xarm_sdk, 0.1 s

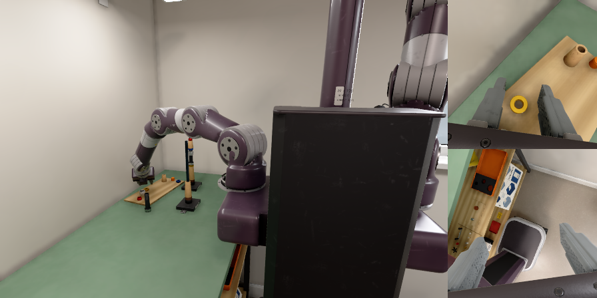R 286 -193 288, 24 36 -90, 51 -84 -20, 94. L 436 720 54, 65 33 -68, 45 -89 0, 43. Base. Camera -539 104 504, 94 21 -25, 22 -98 0
right.set_servo_cartesian([286.3, -193.0, 287.9, -167.7, -22.8, 26.5])
right.set_gripper_position(850)
left.set_servo_cartesian([435.9, 720.4, 53.8, -180.0, -47.1, 27.0])
left.set_gripper_position(393)
base.move(0.0, 0.0, 0.0)

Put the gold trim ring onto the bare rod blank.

right.set_servo_cartesian([286.4, -192.8, 287.9, -167.6, -22.8, 26.5])
left.set_servo_cartesian([434.8, 720.7, 34.5, -179.9, -47.2, 27.0])
